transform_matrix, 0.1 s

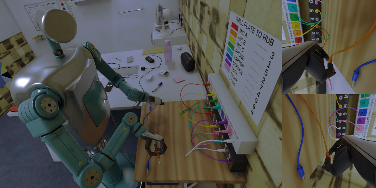R 427 -190 62, 12 -66 -75, 98 22 -4, 2, tips 18 34 106, 18 58 108, 6 44 63. L 427 203 58, 12 65 -75, -97 23 4, 2, tips 18 -35 106, 18 -59 108, 7 -44 63. Base. Camera 485 -621 778, -15 78 -60, 99 7 -15
right matrix: -0.186 0.976 0.115 0.427 0.723 0.216 -0.656 -0.190 -0.665 -0.039 -0.746 0.062; gripper: 0.002; thumb: 0.018 0.034 0.106; index: 0.018 0.058 0.108; middle: 0.006 0.044 0.063
left matrix: -0.193 -0.973 0.123 0.427 -0.722 0.226 0.654 0.203 -0.664 0.038 -0.746 0.058; gripper: 0.002; thumb: 0.018 -0.035 0.106; index: 0.018 -0.059 0.108; middle: 0.007 -0.044 0.063
base: 0.000 0.000 0.000

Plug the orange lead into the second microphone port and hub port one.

right matrix: -0.354 0.903 0.242 0.441 0.661 0.425 -0.618 -0.163 -0.661 -0.058 -0.748 0.104; gripper: 0.000; thumb: 0.018 0.038 0.104; index: 0.019 0.054 0.106; middle: 0.006 0.045 0.063
left matrix: -0.364 -0.897 0.252 0.435 -0.660 0.439 0.609 0.186 -0.657 0.056 -0.752 0.093; gripper: 0.000; thumb: 0.018 -0.039 0.104; index: 0.019 -0.053 0.105; middle: 0.007 -0.045 0.063
